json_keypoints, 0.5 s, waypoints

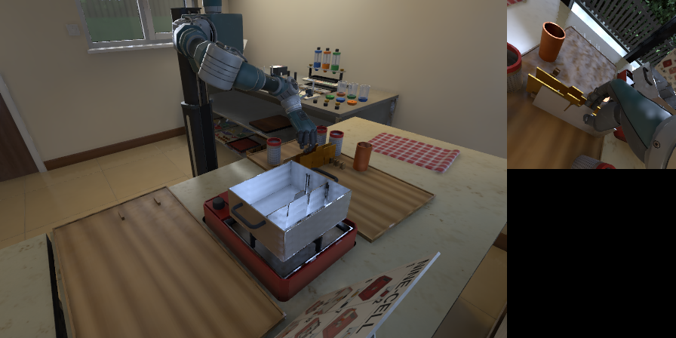R 505 -78 847, 0 0 -100, 92 -40 0, 14, tips 15 32 125, 24 61 126, 6 61 125, -10 40 66, -21 39 60. Base. Camera 831 -929 1277, -47 72 -50, 84 54 -2
{"arm": {"points": [504.8, -77.7, 967.4, 489.0, -71.1, 847.5, 520.1, -84.6, 847.4], "thumb": [14.8, 32.4, 124.7], "index": [24.0, 61.1, 125.6], "middle": [6.2, 61.4, 125.4], "ring": [-9.7, 40.2, 66.2], "little": [-21.1, 38.9, 59.8]}, "base": [0.0, 0.0, 0.000]}

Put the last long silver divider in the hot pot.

{"arm": {"points": [489.0, -70.2, 964.5, 473.2, -63.7, 844.5, 504.4, -77.3, 844.5], "thumb": [14.8, 32.5, 124.8], "index": [24.0, 60.9, 125.6], "middle": [6.2, 61.7, 124.8], "ring": [-9.8, 40.0, 66.6], "little": [-20.6, 38.8, 59.2]}}
